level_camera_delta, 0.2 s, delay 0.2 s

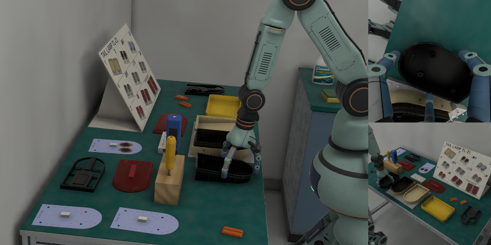R 220 837 1555, -11 99 0, -99 -11 4, 126, tips 0 -71 147, 63 35 146, -61 35 146. Base. Camera 871, 3 40 91, 100 -6 0

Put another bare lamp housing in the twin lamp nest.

R500497500500500500481t500548498i437465487m561466486 B500500500
